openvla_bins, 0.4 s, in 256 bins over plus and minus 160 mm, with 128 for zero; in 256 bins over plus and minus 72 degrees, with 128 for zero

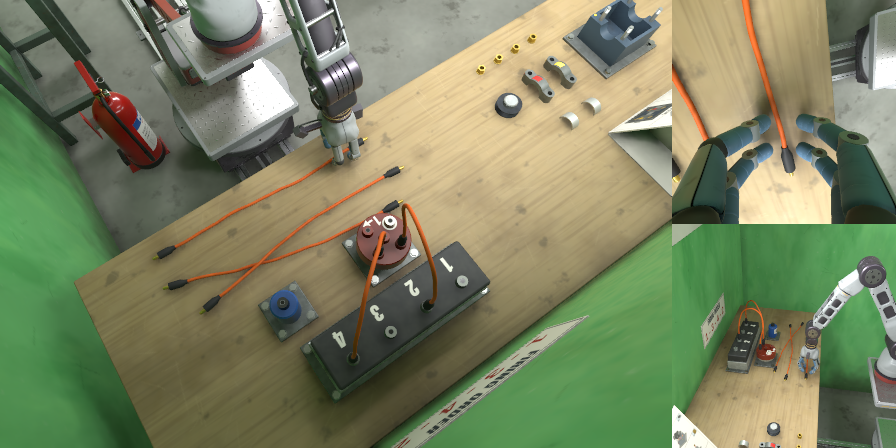R 8 -168 1021, 5 33 94, -38 -86 33, 27, tips 19 -22 147, 18 21 147, -18 22 146, -18 -21 147. Base. Camera 926, -2 -34 -94

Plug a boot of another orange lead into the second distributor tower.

128 130 135 128 128 128 0 128 144 122 128 107 119 128 106 119 128 149 119 128 128 128
